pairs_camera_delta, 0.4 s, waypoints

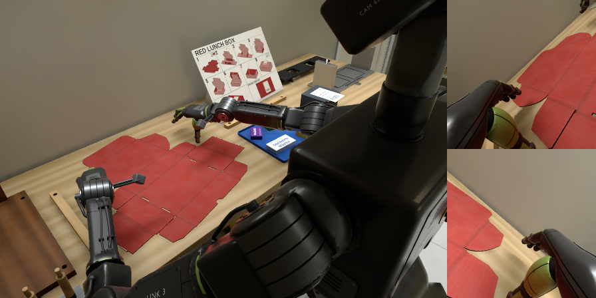R -137 -70 1216, -33 60 73, -74 -64 20, 96, tips 15 -12 123, 21 106 124, 4 106 125, -13 107 122, -28 104 102. L -346 128 955, -15 57 81, 44 77 -46, 96, tips 14 13 123, 21 -106 124, 4 -106 125, -13 -107 122, -28 -104 102. Base. Camera 1482, -3 -81 -58

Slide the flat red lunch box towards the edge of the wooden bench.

R: position x=-1 y=+5 z=+3 rotation rx=+0.0 ry=+0.0 rz=+0.0 thumb thumb_x=+0 thumb_y=+0 thumb_z=+0 index index_x=+0 index_y=+0 index_z=+0 ring ring_x=+0 ring_y=+0 ring_z=+0 | L: position x=+1 y=+14 z=+8 thumb thumb_x=+1 thumb_y=-1 thumb_z=+0 ring ring_x=+0 ring_y=+0 ring_z=+0 | base forward=+0 left=+0 turn_left=+0.0
